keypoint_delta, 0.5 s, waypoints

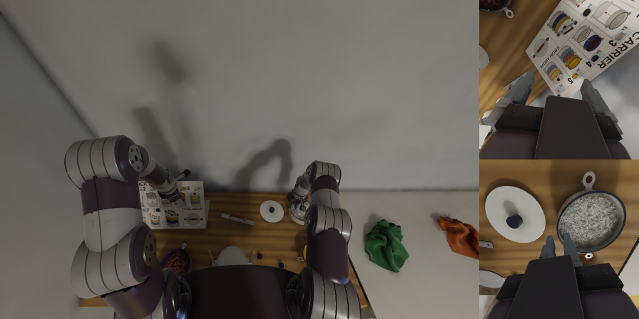R 317 857 484, -1 100 -1, 99 1 12, 20. L -293 641 419, -8 95 30, -54 -29 79, 94. Base. Camera 954, 0 70 72, 100 0 0

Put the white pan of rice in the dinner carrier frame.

R497548497505499499495499498 L500500500 B500500500
